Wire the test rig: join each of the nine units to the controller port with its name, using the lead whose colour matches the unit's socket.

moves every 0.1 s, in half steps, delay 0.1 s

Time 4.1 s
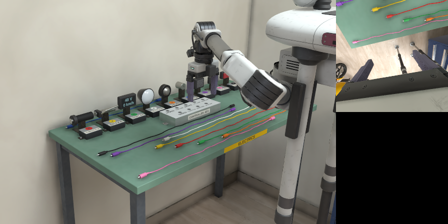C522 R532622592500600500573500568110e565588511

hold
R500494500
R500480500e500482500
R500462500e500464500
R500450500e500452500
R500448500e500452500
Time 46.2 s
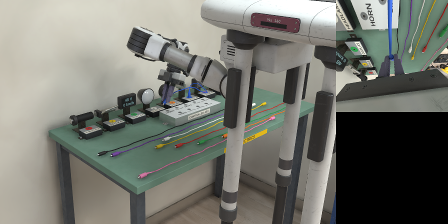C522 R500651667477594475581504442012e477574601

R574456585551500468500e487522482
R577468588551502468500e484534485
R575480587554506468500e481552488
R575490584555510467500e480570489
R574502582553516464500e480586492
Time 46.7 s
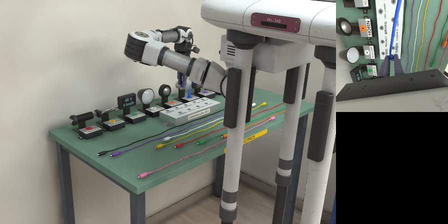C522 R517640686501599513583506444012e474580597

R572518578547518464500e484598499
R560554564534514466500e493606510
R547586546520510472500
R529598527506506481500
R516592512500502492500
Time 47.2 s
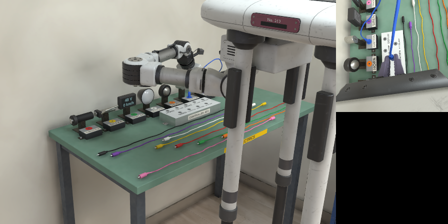C522 R535648706534582546577504437012e472603598

R507572504e506536508
R503552500e503518503
R501528499
hold
R500502500
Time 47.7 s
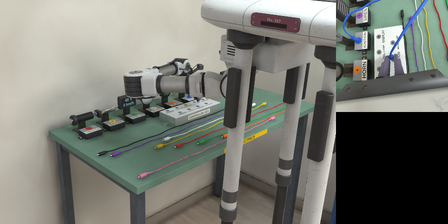C522 R537664707538580546577501436012e473613600

hold
hold
hold
hold
hold
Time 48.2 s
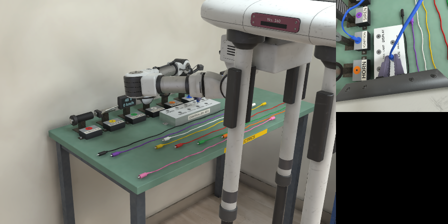C522 R537664707537581546577501436012e473613600

R500506500
R501514499
R501518499
R500514500
R499514499
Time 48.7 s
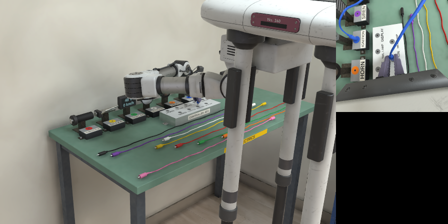C522 R537666707537581546577501436012e473615600

R500514500
R500516500
R500518500
R500518500
hold
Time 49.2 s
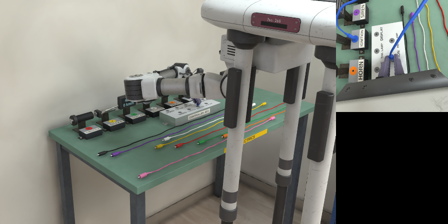C522 R537669707538580547577501436012e473617599

hold
R499528499
R499540499
R499540499
hold
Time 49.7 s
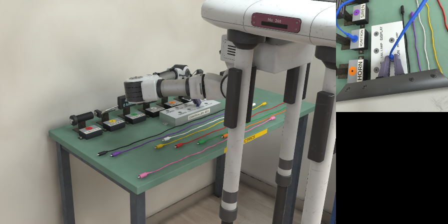C522 R537670707538579548577502436012e473618599

hold
hold
R500536500
R500540500
R500540500492500503500
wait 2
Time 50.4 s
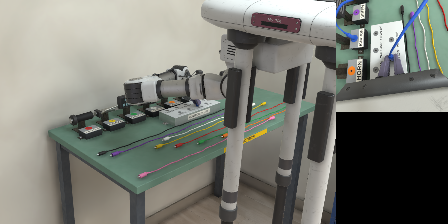C522 R537670707539578549577502436012e473619598

R500520500e500486511
R500504500490500505514e500478514
R500500500
hold
hold
